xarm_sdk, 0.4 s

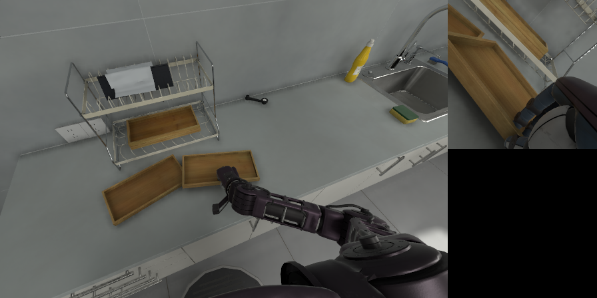R 438 -105 831, 28 1 -96, 95 10 28, 1, tips 14 30 104, 18 45 106, 2 42 104, -10 40 102, -24 41 92. Base. Head -16 52. Camera 123 -23 1438, 59 -17 -79, -27 -96 0
arm.set_servo_cartesian([438.3, -104.9, 830.6, 163.5, 1.0, 95.8])
arm.set_gripper_position(12)
arm.move_thumb(13.9, 29.7, 103.7)
arm.move_index(18.0, 44.8, 105.6)
arm.move_middle(2.0, 42.1, 104.4)
arm.move_ring(-10.1, 40.0, 102.4)
arm.move_little(-23.6, 40.5, 91.6)
base.move(0.0, 0.0, 0.0)
head.move(-15.8, 52.1)

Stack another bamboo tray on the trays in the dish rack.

arm.set_servo_cartesian([424.9, -106.0, 877.0, 160.0, 4.4, 99.9])
arm.set_gripper_position(0)
arm.move_thumb(14.8, 55.6, 90.7)
arm.move_index(16.0, 27.0, 97.1)
arm.move_middle(3.5, 34.9, 100.5)
arm.move_ring(-9.4, 36.2, 100.6)
arm.move_little(-23.5, 40.5, 91.6)
